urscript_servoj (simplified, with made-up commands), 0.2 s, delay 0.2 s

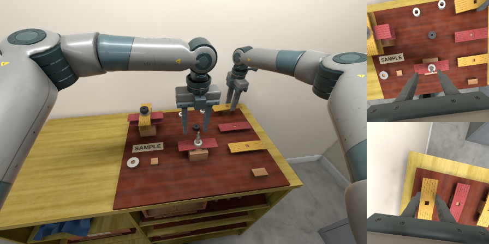R joints 99 35 -110 61 -76 80 -70, 761 -352 75, 0 0 -100, -100 -7 0, 48. L joints 104 4 -93 96 -77 87 -89, 518 -105 168, 0 0 -100, 0 -100 0, 62. Torso joints 696. Base. Camera 140 -14 557, 73 -10 -68, -13 -99 0
right: servoj([1.7242, 0.6039, -1.9234, 1.0678, -1.3322, 1.3973, -1.2191])
right: rq_move(160)
left: servoj([1.8117, 0.0627, -1.6221, 1.6718, -1.3429, 1.5123, -1.5455])
left: rq_move(132)
set_torso([0.696])
set_base([0.000, 0.000, 0.0000])

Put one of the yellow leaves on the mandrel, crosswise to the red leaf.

right: servoj([1.8364, 0.6638, -1.8881, 1.3902, -1.3410, 1.4557, -1.2951])
right: rq_move(161)
left: servoj([1.8478, 0.2827, -1.5915, 1.8629, -1.3039, 1.5520, -1.5670])
set_base([0.000, 0.000, 0.0001])
